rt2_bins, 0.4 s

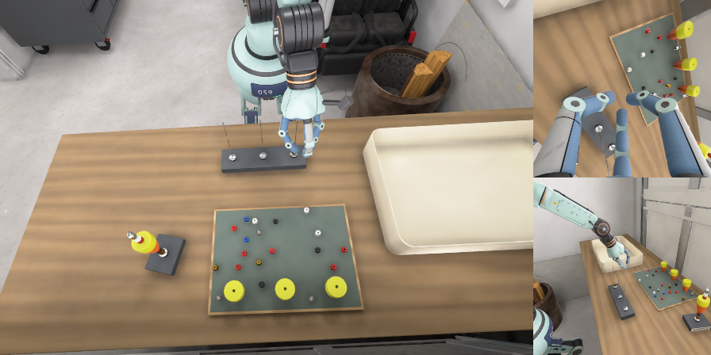R 500 63 166, 44 6 -89, 55 -81 21, 20, tips 0 -20 147, 14 8 145, -17 10 146. Base. Camera 842 -24 689, -46 -1 -89, 5 100 -4

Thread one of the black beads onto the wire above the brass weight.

0 196 138 100 126 136 128 194 128 128 128 129 128 128 128 128 128 128 128 128
